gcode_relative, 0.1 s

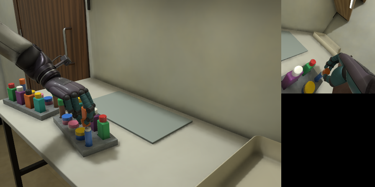R 406 -37 101, 8 -31 -95, 19 -93 32, 15, tips 14 32 124, 24 62 125, 6 62 125, -10 42 56, -22 42 51. Base. Camera 32 -572 430, 70 61 -37, 66 -75 1

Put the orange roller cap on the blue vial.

G91 G1 X0.1 Y-1.4 Z-0.6 A0.1 B-0.2 C0.0 S0.6
M100 (middle) 1.1 0.4 1.1
